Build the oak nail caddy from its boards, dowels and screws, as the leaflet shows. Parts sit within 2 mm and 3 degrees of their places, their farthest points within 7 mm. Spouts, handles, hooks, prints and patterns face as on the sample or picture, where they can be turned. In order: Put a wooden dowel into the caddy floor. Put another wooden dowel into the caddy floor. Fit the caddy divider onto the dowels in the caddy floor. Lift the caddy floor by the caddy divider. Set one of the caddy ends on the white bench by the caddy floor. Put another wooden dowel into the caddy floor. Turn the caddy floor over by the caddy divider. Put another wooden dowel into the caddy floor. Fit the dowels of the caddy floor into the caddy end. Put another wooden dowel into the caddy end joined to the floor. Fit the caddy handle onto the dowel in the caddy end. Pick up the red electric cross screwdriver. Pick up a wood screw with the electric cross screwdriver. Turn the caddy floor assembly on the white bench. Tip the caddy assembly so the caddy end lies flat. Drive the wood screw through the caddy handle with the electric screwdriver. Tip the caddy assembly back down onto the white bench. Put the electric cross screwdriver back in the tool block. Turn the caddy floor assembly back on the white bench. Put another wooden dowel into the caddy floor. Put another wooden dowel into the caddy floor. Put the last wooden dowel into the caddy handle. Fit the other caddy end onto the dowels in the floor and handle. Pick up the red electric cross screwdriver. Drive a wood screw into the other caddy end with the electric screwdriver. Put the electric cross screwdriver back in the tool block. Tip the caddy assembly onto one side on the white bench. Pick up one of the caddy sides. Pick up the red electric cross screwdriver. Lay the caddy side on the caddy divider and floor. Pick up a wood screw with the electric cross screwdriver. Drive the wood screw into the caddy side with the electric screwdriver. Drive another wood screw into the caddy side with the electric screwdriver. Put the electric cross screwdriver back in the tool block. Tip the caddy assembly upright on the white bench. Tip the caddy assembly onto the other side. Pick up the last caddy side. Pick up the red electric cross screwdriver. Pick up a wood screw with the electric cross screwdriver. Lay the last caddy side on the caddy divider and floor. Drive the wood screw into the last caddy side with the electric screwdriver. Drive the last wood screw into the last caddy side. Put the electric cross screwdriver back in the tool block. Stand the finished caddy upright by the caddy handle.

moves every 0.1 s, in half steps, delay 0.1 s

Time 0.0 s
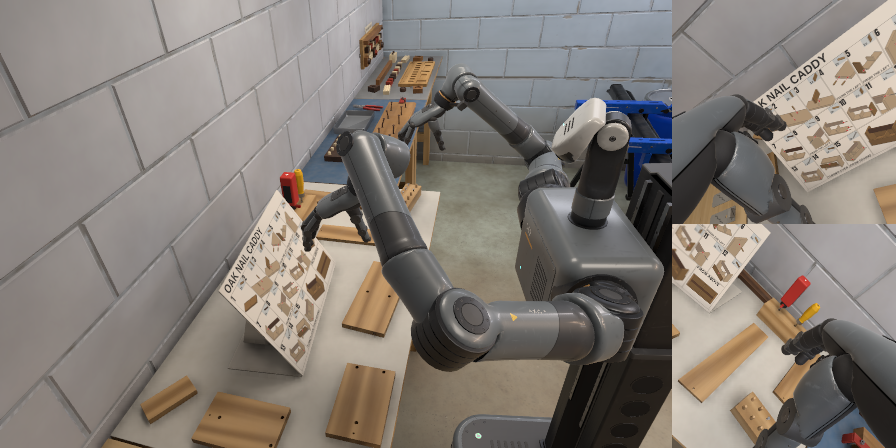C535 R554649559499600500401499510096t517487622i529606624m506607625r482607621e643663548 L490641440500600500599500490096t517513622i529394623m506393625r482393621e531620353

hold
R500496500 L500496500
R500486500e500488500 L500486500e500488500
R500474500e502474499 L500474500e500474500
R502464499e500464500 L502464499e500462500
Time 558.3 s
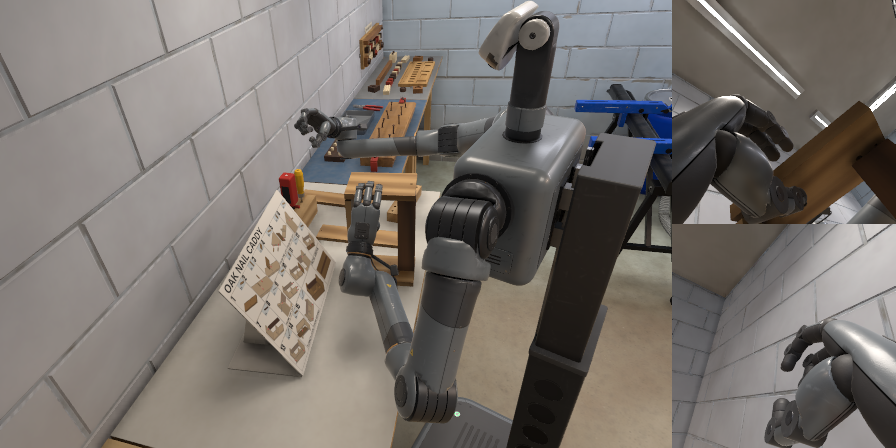C535 R471625540463525411455411493011t517529608i526570609m506544575r487540567e577640551 L512650488519492598493599510042t517483623i526425625m506425624r485426621e526671361

R524504468535490494500t500492500i500499500m500500499 L450488437502486499500t500499500
R522504469533490494500t500497500i500498500m500500499 L437484440502482499500
R523506471533490494500t500500501m500500501 L429480443500478500500
R523506471535490494500t500503500m500500501r500500501 L426480445500476500500
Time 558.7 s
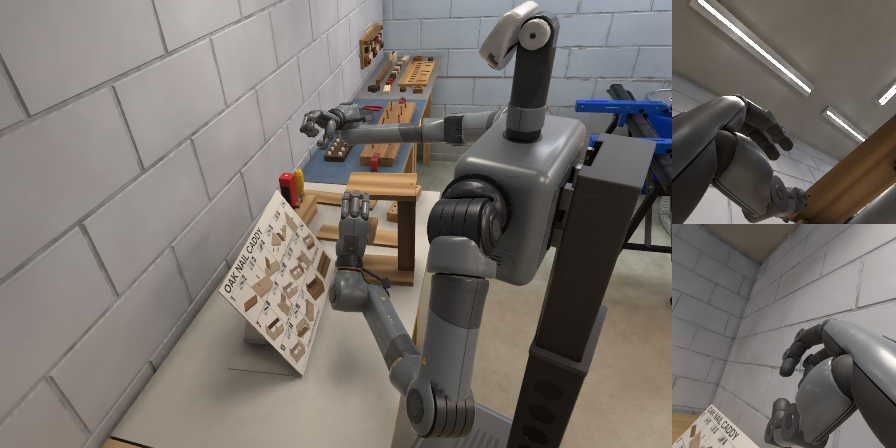C535 R477627533471549418452418468012t518525608i526565609m506544574r487540566e582634556 L499647475507491599491599509042t517483623i526424625m506424624r485423621e531666352

R524506468535490494500t500503500 L426480445502476499500
R524504468533490494500t501511496i499489495m500500498r500500499 L426480445502476499500
R524506468533490494500t500501500i500499500m500500499r500501500 L426480445500476500500
R524506468535490494500t500503499i500497499r500500499 L425480443500476500500
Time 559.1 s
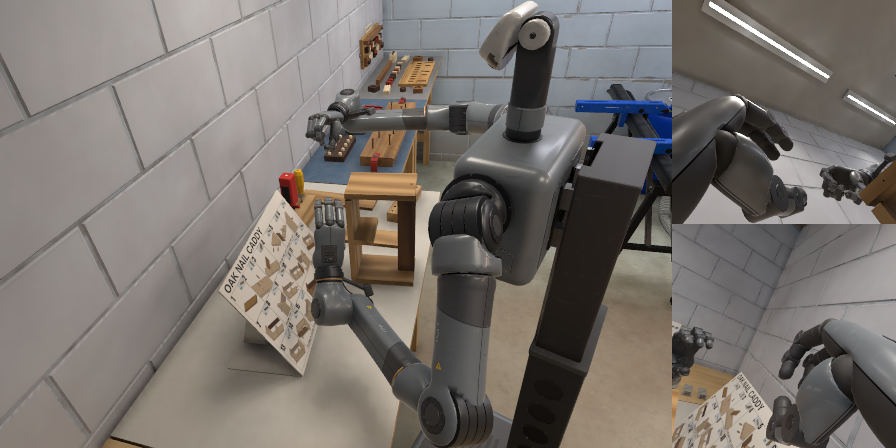C535 R481629528478568430452430447005t518530607i525561608m506544575r487540567e584628559 L485643464492491599490599508041t517482623i526424625m506424624r485423621e534663349

R523508466534490493500t499496502i500506503m500500501r500500501 L425480443500476500500e512490489
R523506466533490494500 L426480445502476499500e510494493
R524506468534490495500i500503501 L427480447502476499500
R524508468534490493500 L435482451500478500500
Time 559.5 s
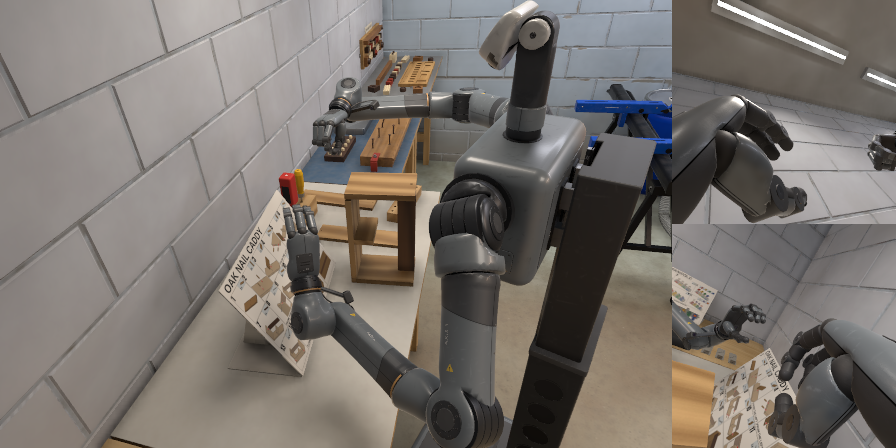C535 R487632521486585449454449428005t517531608i525562609m506544575r487540567e587620561 L468639452475491596489599506041t517482623i526424625m506424624r485423621e536661346

R523508466534490493500 L442484458500480500500
R523508466533490494500 L459488470502486499500
R523508466534490495500 L476494483502492499500
R524510468533490494500e490470500 L490496493500496500500
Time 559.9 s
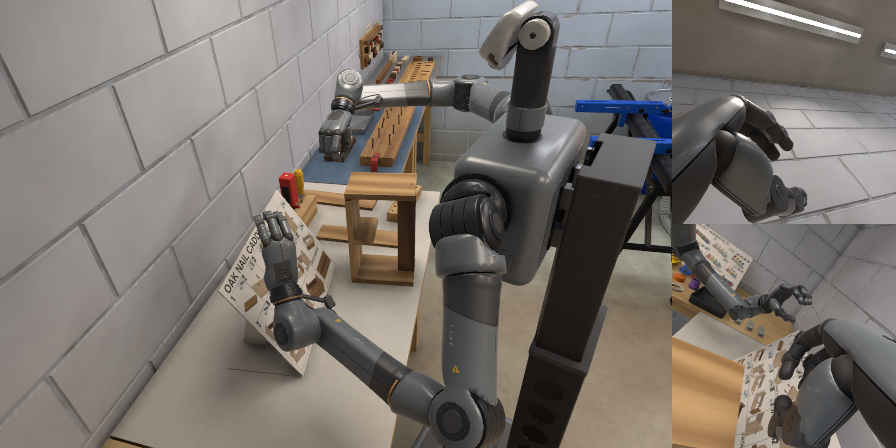C535 R492634514493596472458472414007t517530608i525562609m506544575r487540567e586612562 L455635442462491592489599505041t517482623i526424625m506424624r485423621e537661346

R522512469533490494500e489472498
R518518474526492496500e488484497
R514526482519494496500e494490499
R507534490
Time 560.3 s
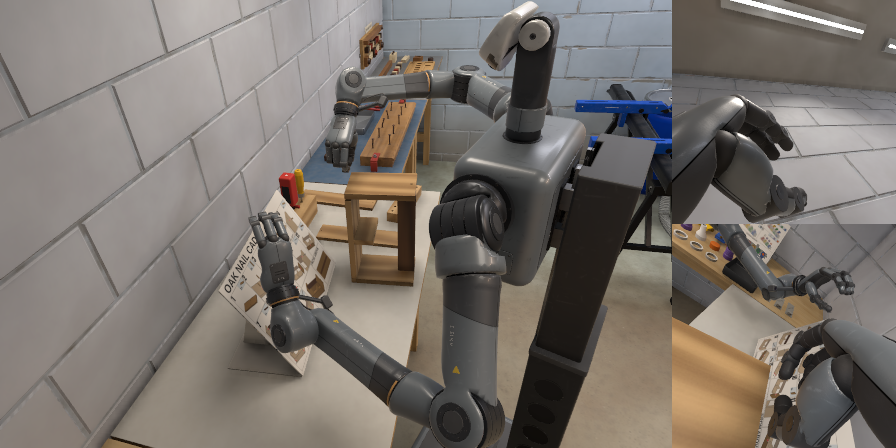C535 R497638508499600496463496407007t517530608i525562609m506544575r487540567e584606561 L454635441461491591489599504041t517482623i526424625m506424624r485423621e537662346

R502534496504498499500
R500528500
R500516500 L500500500
hold
